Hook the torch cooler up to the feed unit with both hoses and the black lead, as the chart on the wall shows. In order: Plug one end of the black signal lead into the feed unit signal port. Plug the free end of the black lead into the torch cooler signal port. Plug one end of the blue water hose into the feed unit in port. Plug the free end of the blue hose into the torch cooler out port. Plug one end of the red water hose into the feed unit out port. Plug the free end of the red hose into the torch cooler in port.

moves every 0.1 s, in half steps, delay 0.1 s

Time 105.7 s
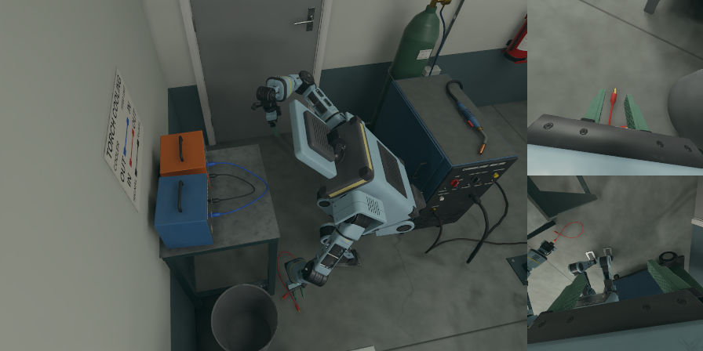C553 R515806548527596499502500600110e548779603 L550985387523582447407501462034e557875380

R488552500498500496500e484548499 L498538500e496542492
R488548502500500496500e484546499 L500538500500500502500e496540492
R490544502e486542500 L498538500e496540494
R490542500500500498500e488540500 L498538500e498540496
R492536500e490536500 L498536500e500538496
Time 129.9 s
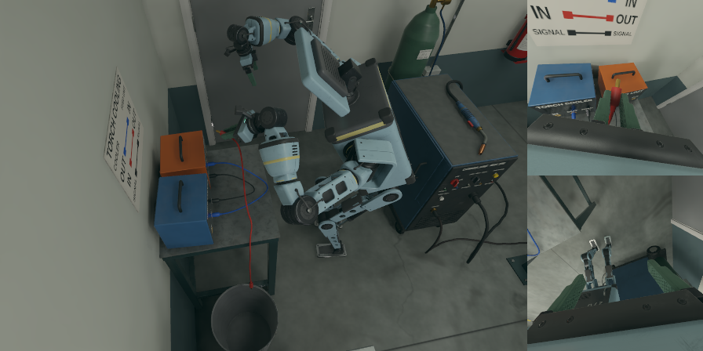C553 R489738564531595499502500600110e535705607 L462722457423560521526500596017e525734386

L484596572498488484500
L484596572496488484500
L482594571496490484500
L482594571496490484500
L484594572496490484500
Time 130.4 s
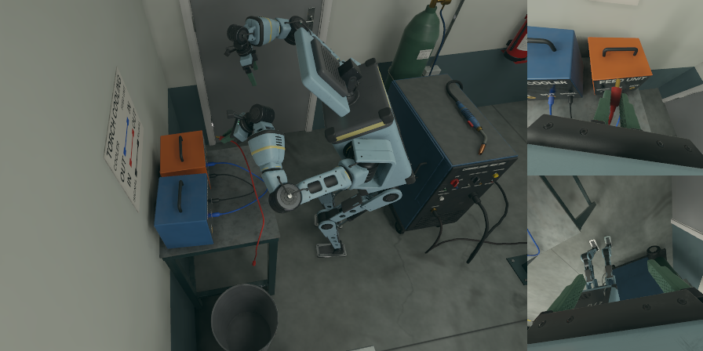C553 R489738564531595499502500600110e535705607 L458749477432572512516499599017e515740403

L484596572496488484500e472538575
L480596571498486486500
L476600571498482488500
L472602571500478492500
L470604569500474494500
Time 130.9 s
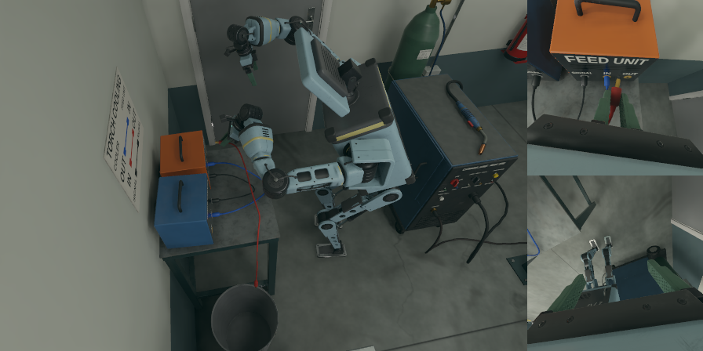C553 R489738564531595499502500600110e535705607 L452776497441580500501500600017e508750425

L472594557500476496500
L475578543500480498500
L477566523502486498500
L480560507502492496500
L484548500502496496500e506526514
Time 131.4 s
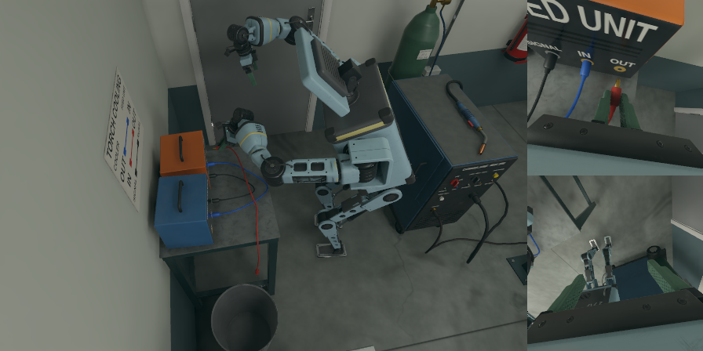C553 R489738564531595499502500600110e535705607 L445798507445583491484500599017e509758442

L488536498502496498500
L494518498
hold
hold
hold
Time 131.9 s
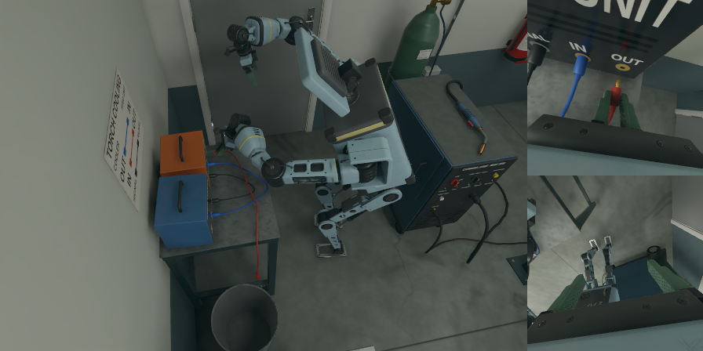C553 R489738564531595499502501600110e535705607 L444803507446583491482500598017e510761443

hold
hold
hold
hold
hold
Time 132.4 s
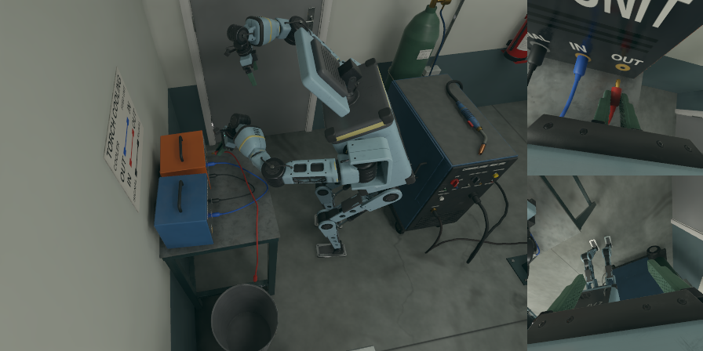C553 R489738564531595499502501600110e535705607 L444803507446583491482500598017e510761443

hold
hold
hold
hold
hold
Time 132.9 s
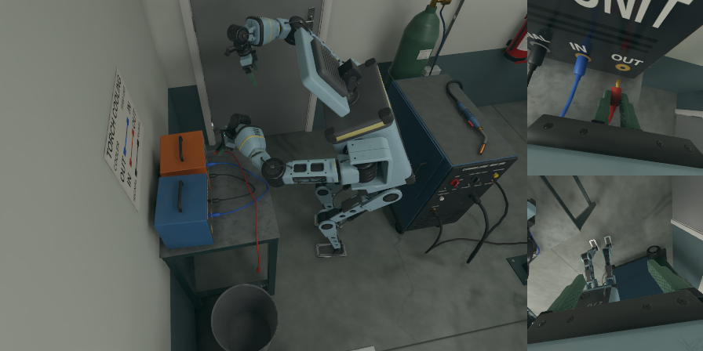C553 R489738564531595499502501600110e535705607 L444803507446583491482500598017e510761443

hold
hold
hold
hold
hold
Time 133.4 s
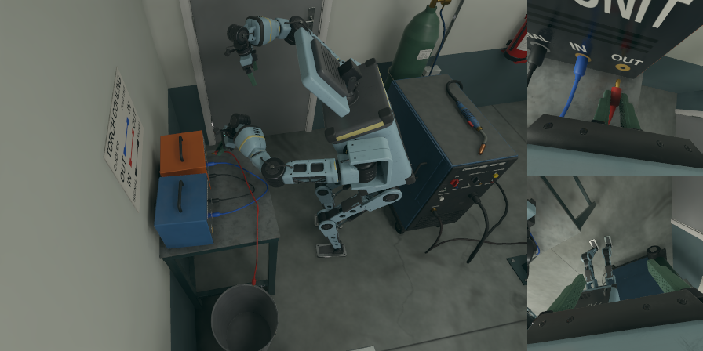C553 R489738564531595499502501600110e535705607 L444803507446583491482500598017e510761443

hold
hold
hold
hold
hold
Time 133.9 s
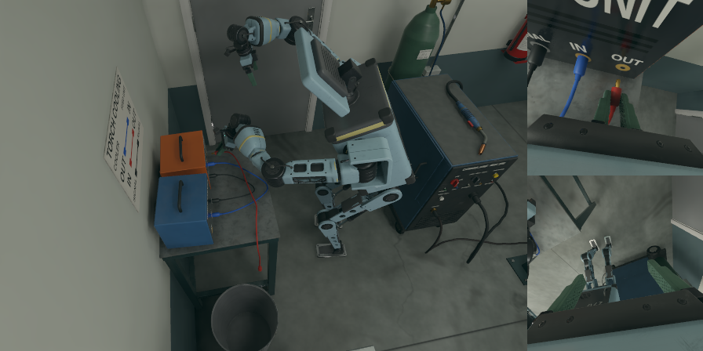C553 R489738564531595499502501600110e535705607 L444803507446583491482500598017e510761443

hold
hold
hold
hold
hold
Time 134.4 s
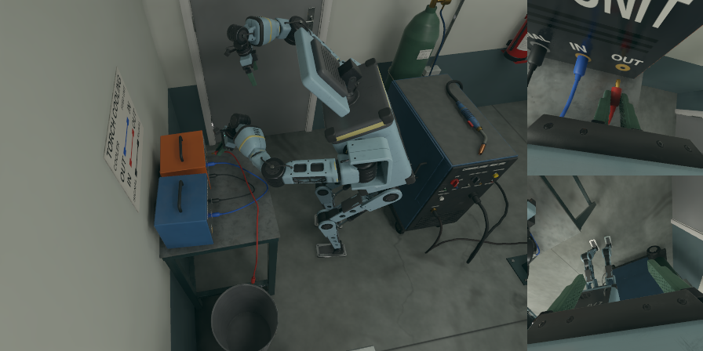C553 R489738564531595499502501600110e535705607 L444803507446583491482500598017e510761443

hold
hold
hold
hold
hold
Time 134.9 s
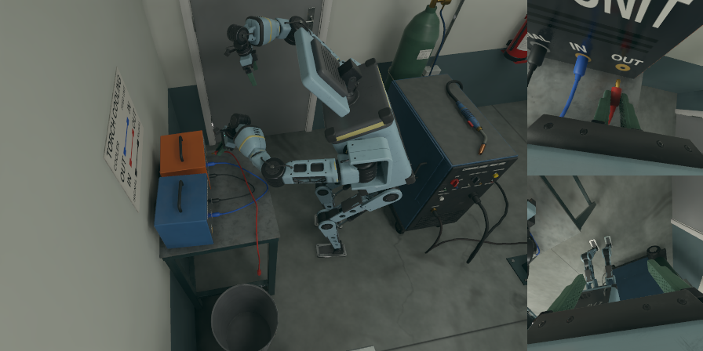C553 R489738564531595499502501600110e535705607 L444803507446583491482500598017e510761443

hold
hold
hold
hold
hold
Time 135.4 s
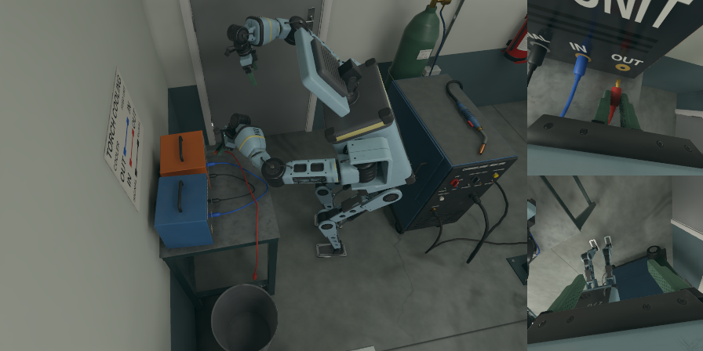C553 R489738564531595499502501600110e535705607 L444803507446583491482500598017e510761443

hold
hold
hold
hold
hold
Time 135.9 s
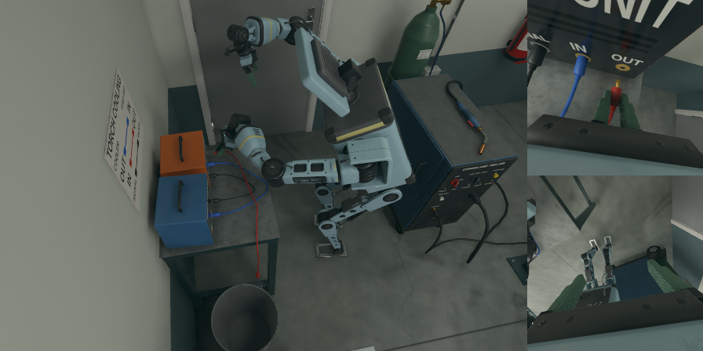C553 R489738564531595499502501600110e535705607 L444803507446583491482500598017e510761443

hold
hold
hold
hold
hold
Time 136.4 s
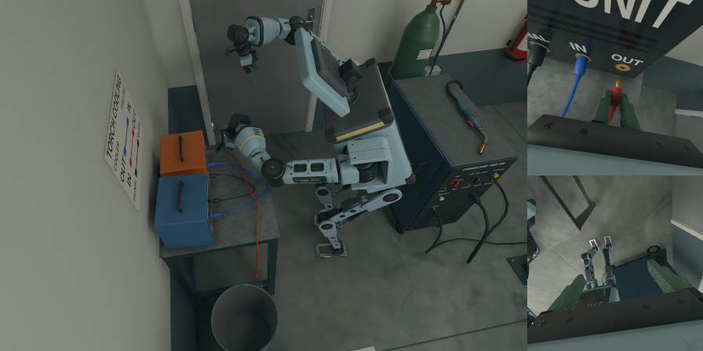C553 R489738564531595499502501600110e535705607 L444803507446583491482500598017e510761443

hold
hold
hold
hold
hold
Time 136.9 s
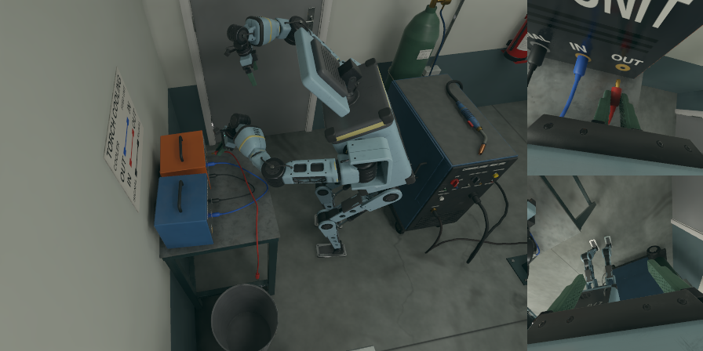C553 R489738564531595499502501600110e535705607 L444803507446583491482500598017e510761443

hold
hold
hold
hold
hold
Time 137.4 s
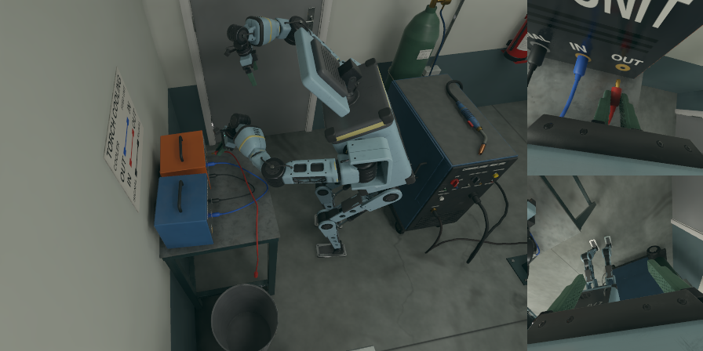C553 R489738564531595499502501600110e535705607 L444803507446583491482500598017e510761443

hold
hold
hold
hold
hold
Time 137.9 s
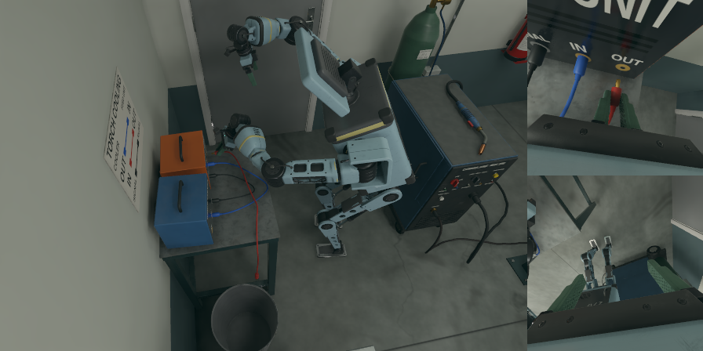C553 R489738564531595499502501600110e535705607 L444803507446583491482500598017e510761443

hold
hold
hold
hold
hold
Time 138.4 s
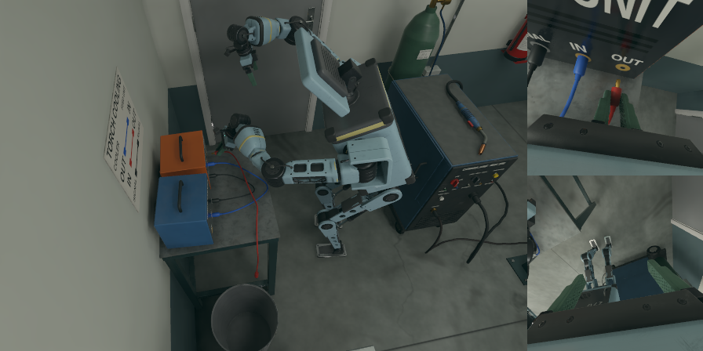C553 R489738564531595499502501600110e535705607 L444803507446583491482500598017e510761443

hold
hold
hold
hold
hold
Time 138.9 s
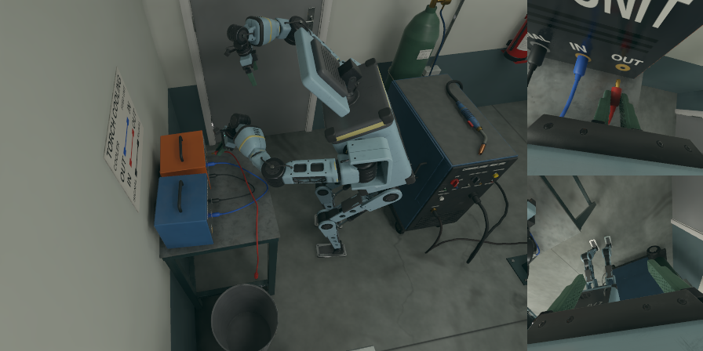C553 R489738564531595499502501600110e535705607 L444803507446583491482500598017e510761443

hold
hold
hold
hold
hold
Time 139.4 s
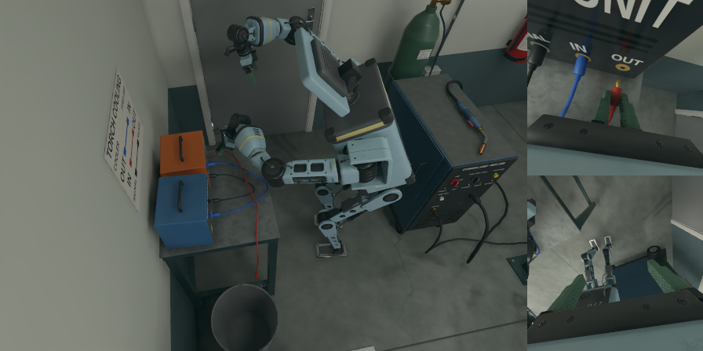C553 R489738564531595499502501600110e535705607 L444803507446583491482500598017e510761443

hold
L498500500
L494498502
L490496502
L490496502
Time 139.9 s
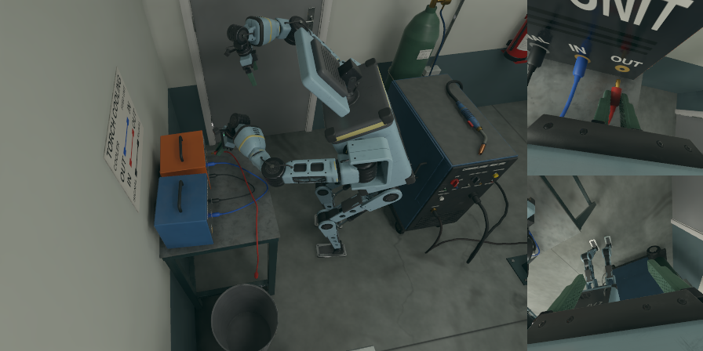C553 R489738564531595499502501600110e535705607 L443802507446583491482500598017e510760444

L490498502
L488498502
L488498500
L490498498
L490498498
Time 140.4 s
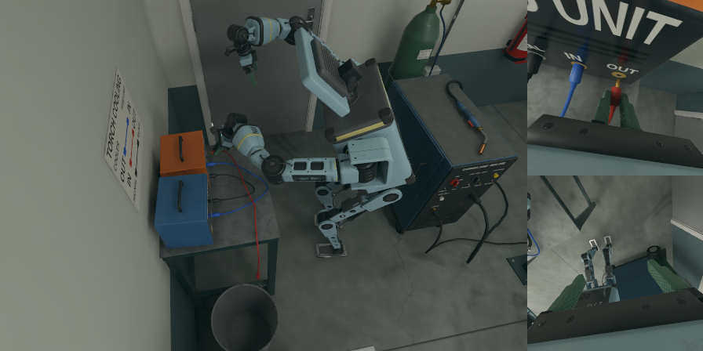C553 R489738564531595499502501600110e535705607 L440802507446583490482500598017e510759445

L488500498
L488500500
L490500500
L490498500
L488498500500500500500
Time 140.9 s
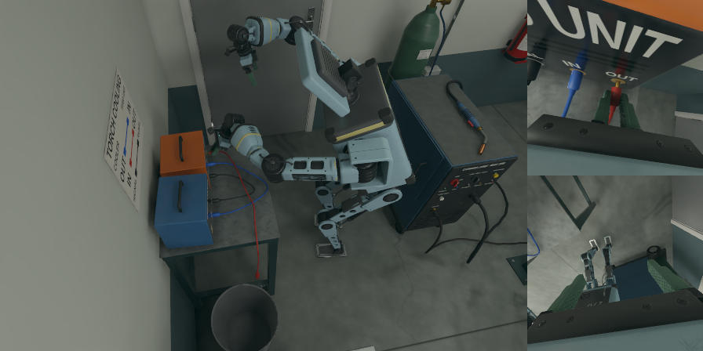C553 R489738564531595499502500600110e535705607 L437802506446584490482500598017e510758447

L486498498
L486500498
L488500500
L486500500
L484500498
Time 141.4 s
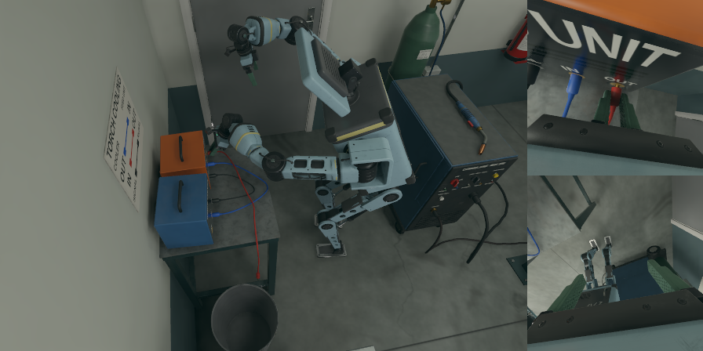C553 R490738564531595499502500600110e535705607 L436802506447584490482500598017e510758449

L482500497
L478500497
L480500497
L498502500500500500500
L498500500500500502500
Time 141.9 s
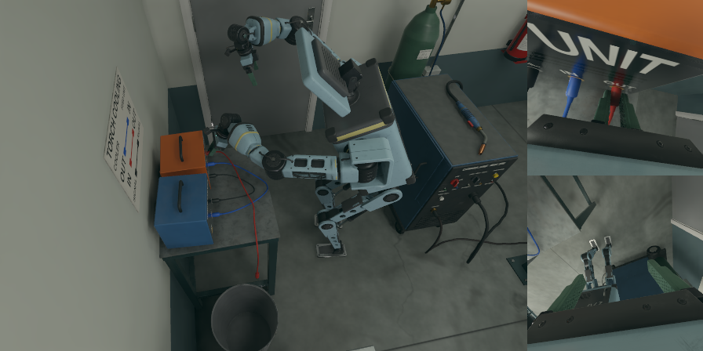C553 R489738564531595499502501600110e535705607 L434802506448584490482501598017e510757449

hold
hold
hold
hold
L500500502500500504500
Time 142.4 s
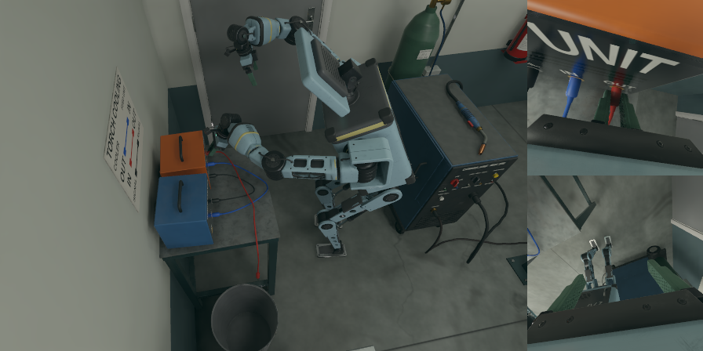C553 R489738564531595499502501600110e535705607 L434802506447584490482501598017e510757449

L502500502
hold
L504498502
hold
hold
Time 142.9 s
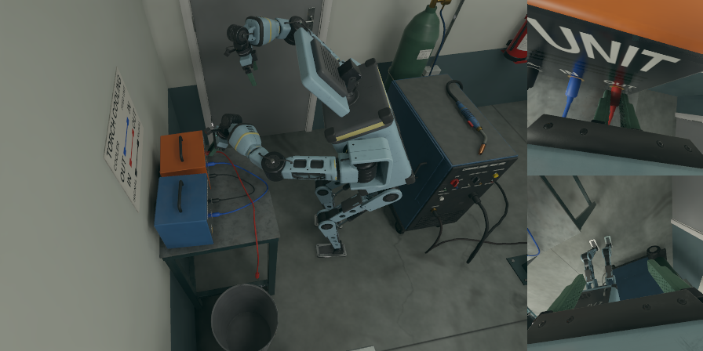C553 R489738564531595499502501600110e535705607 L435802506446583490482500598017e510758448

hold
hold
L500500500
hold
hold
hold
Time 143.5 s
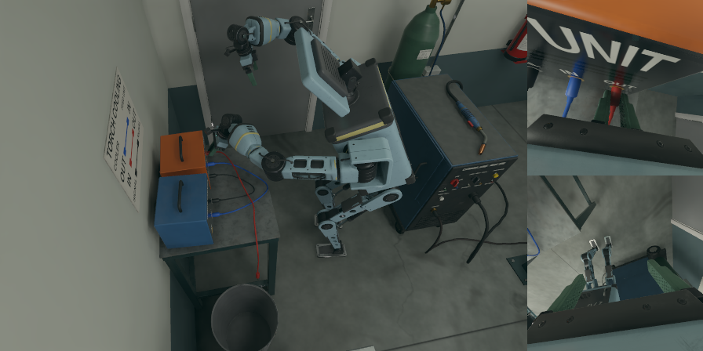C553 R489738564531595499502501600110e535705607 L435802506446583490482500598017e510758448

hold
L502500500500500500515
L502500500500500500513
hold
hold
L504494500
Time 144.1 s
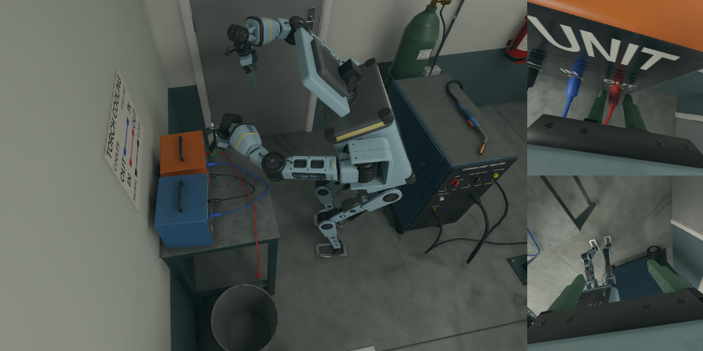C553 R489738564531595499502501600110e535705607 L435802506446583490482500598030e510758448

L516482504
L530466505
L542450499502500498500
L548434489502498498506
L555420478500494496500
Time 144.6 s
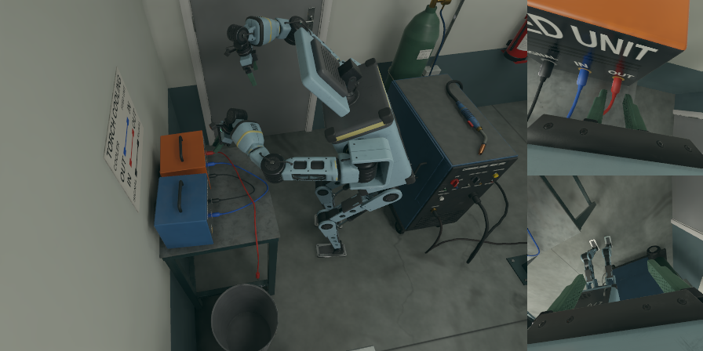C553 R489738564531595499502501600110e535705607 L444791505446584490482499598035e508754442

L561414464500492494505
L564416446502490494500e496444438
L562432426504484494500e503424416
L559456404504470492500e511420410
L555480392504460492500e521424409
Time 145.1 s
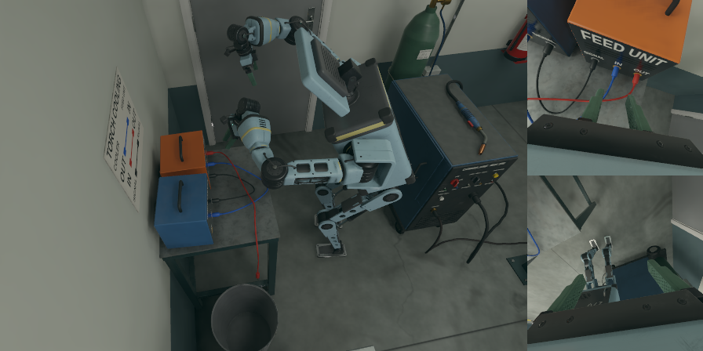C553 R489738564531595499502501600110e535705607 L460772488452586485467498594040e509738423

L549496385506460490500e529434407
Re500500500 L548502381506460490500e539444405
L548506381506460490500e543464407
L548504381506460490500e549472409
L548508381506460490500e553486412
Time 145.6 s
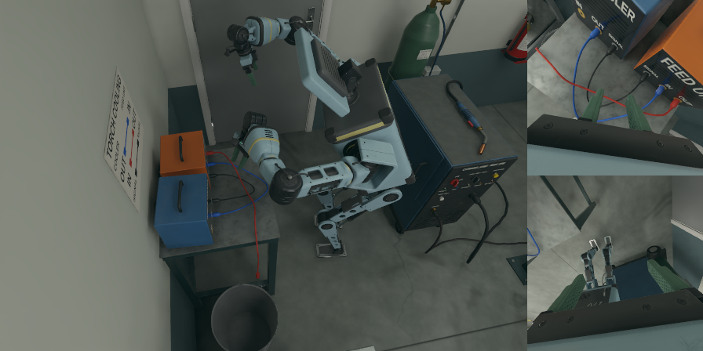C553 R489738564531595499502501600110e535705607 L473772456466591474435497576040e519725397

L548512383506460492500
L547516385506460490500
L545520387508462490500
L543526391512462492500
L543530397520464493505
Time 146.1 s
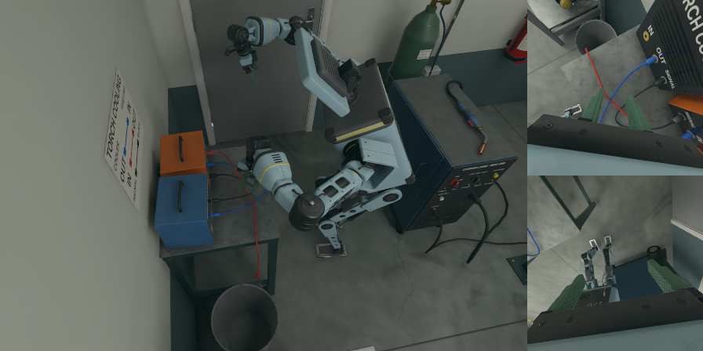C553 R489738564531595499502501600110e535705607 L485777425483595473412498547040e536730374

L541534405530468493500
L539536409536470495500
L537540411536472497500
L535542413536472497500
L535544413536470495500
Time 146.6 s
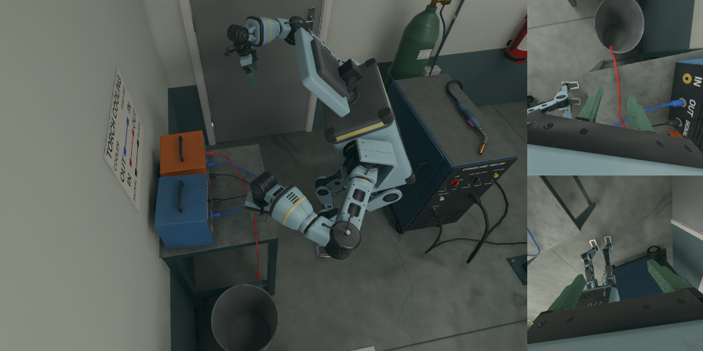C553 R489738564531595499502501600110e535705607 L496787400492600501402492518045e565740357

L535546413536470495500
L535548413536470497500
L533546415536472497500
L530542421534474497500
L526538429530476499504
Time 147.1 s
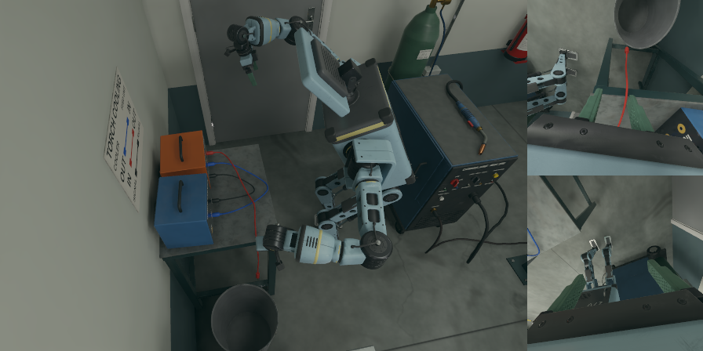C553 R489738564531595499502501600110e535705607 L505799376492594533401496488045e587743353

L522532441524478499500
L515522454518484499497
Re500500500 L511516468514490498500e508508500
L507510480508494498500
L502504490
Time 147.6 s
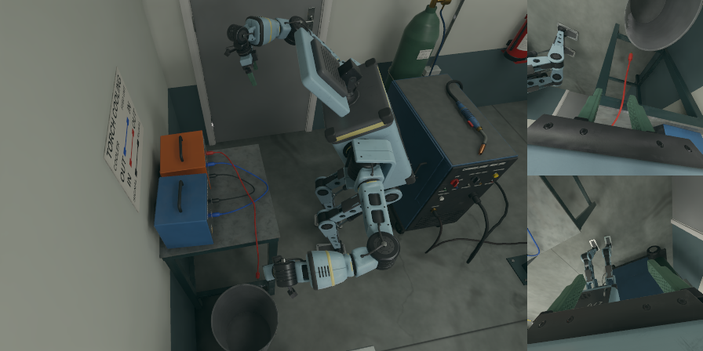C553 R489738564531595499502501600110e535705607 L509805365488588547403500474046e591744353

L502502498500498500500
hold
hold
hold
L496516502504498500500
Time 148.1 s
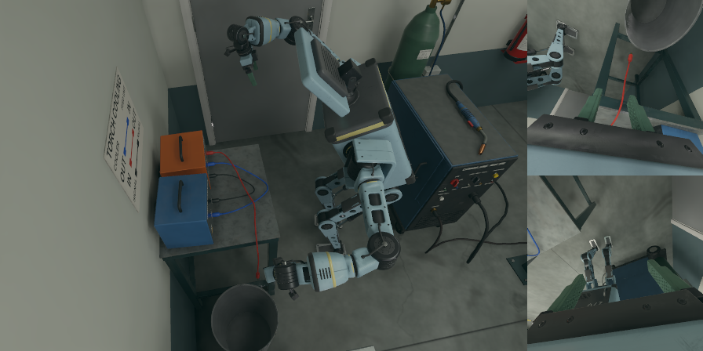C553 R489738564531595499502501600110e535705607 L509805365487588547404500474046e591744353

L492534502508492502500
L488554502512488506500
L484566504514484508500
L480580505518480509500
L478592505522478511500
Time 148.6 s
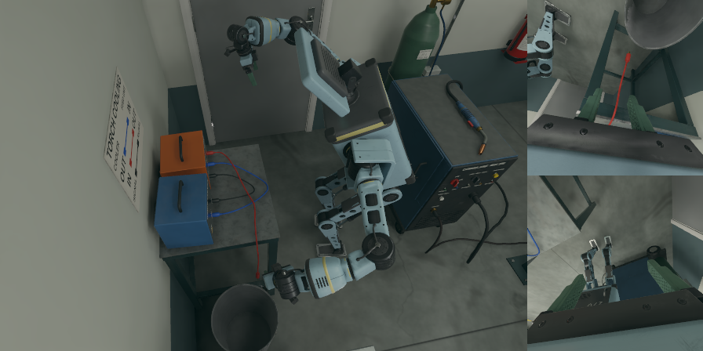C553 R489738564531595499502501600110e535705607 L505821366477580555408500462046e587745353

L478596501522476513500
L478594499520476513500
L480594501518478511500
L480596505514482508500
L484586508508490506500
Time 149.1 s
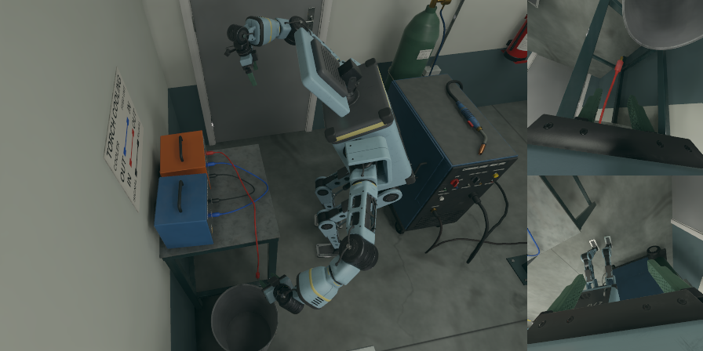C553 R489738564531595499502501600110e535705607 L500848367458567562417501444046e571754356

L488572510
L492556510
L496542508
L496522504
hold
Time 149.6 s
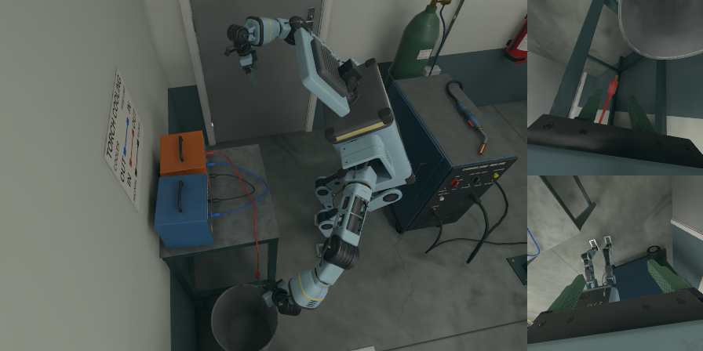C553 R489738564531595499502501600110e535705607 L498862369457565562418500443046e563765361

L500500500
hold
hold
L496506514494500504496
L489512528490502510492
L485516534488502512500
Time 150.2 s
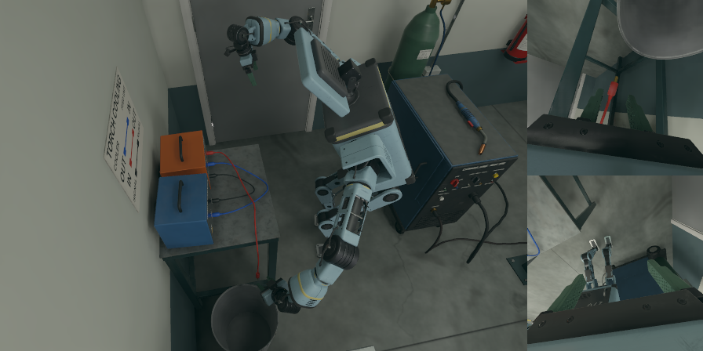C553 R489738564531595499502501600110e535705607 L497863372455566560418495443038e563764361

L485518532488500510500
L485520528492500506500
L483522524496500502496
L483520520
L486516516
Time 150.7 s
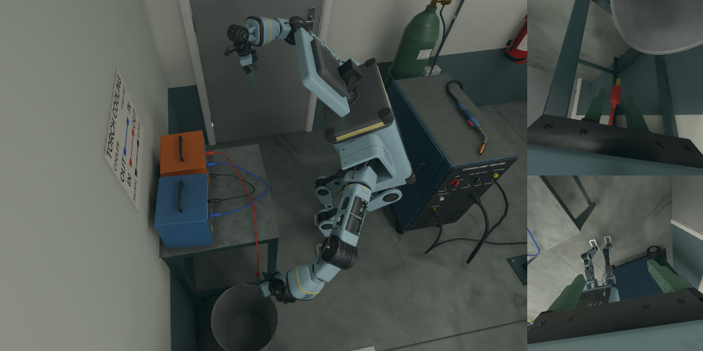C553 R489738564531595499502501600110e535705607 L493868380452568556418488444034e562767362

L494510508
hold
hold
L500500500500500500466
hold
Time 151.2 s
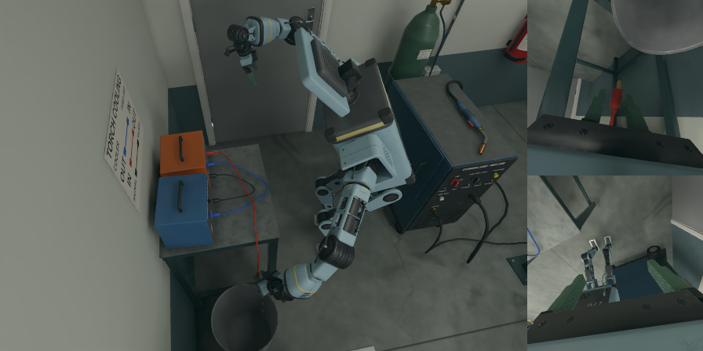C553 R489738564531595499502501600110e535705607 L492870381452568556418488444026e561768363

hold
hold
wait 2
L504486492498502496500
L508470484494504492500
L513452476488506486500e503440482
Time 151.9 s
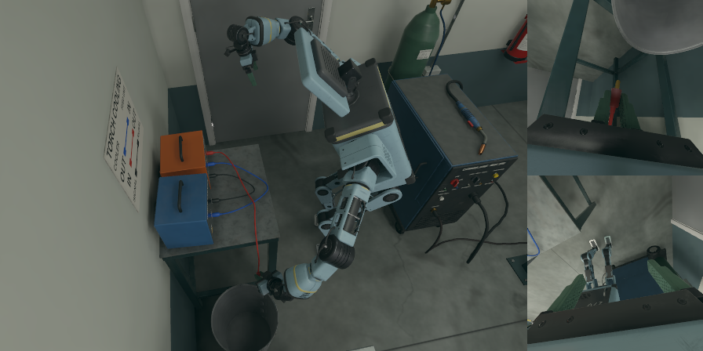C553 R489738564531595499502501600110e535705607 L493868379454569555417488445016e562765361

L517438470487508480500e513430480
L517430466487508478500e529442479
L519430469485508478500e531450481
L519428471483510479500e530452485
L515424474479512481500
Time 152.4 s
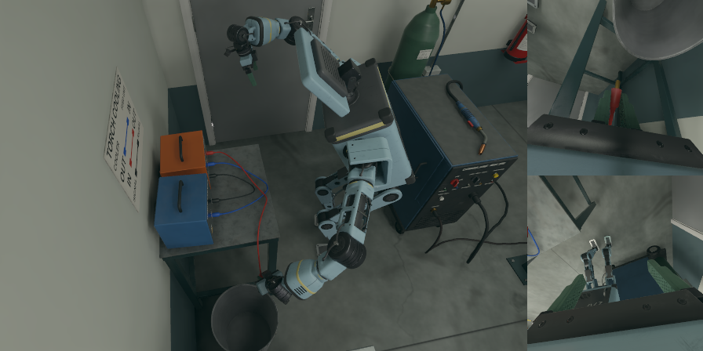C553 R489738564531595499502500600110e535705607 L497850371471583547412496452016e568749356

L513420478477514481500
L511412482470518483500
L506402484464522485500
L504392486460522485500
L502386486458524485500
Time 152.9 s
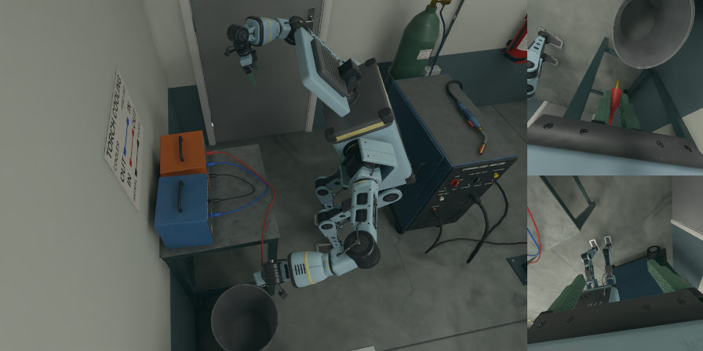C553 R489738564531595499502501600110e535705607 L499825365489596525405498468016e578744354

L498390494458524487500
L492398506458524487500
L488414516462528491500
L481438521468536497500
L479456523474542503500
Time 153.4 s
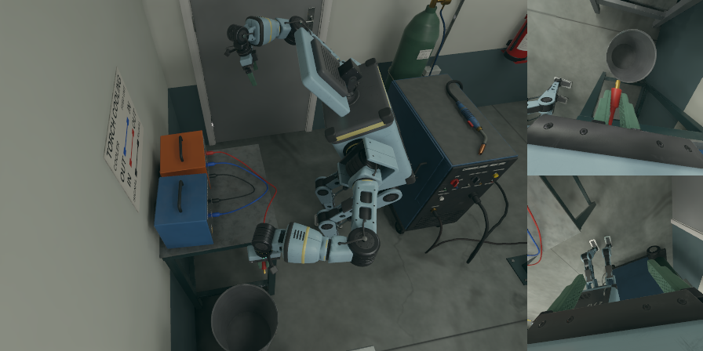C553 R489738564531595499502501600110e535705607 L497799366499599488400498493016e573739355

L477464527478544505500
L475470533478544505500
L471472539478542505500
L469476541478542507500
L467480541478542507500
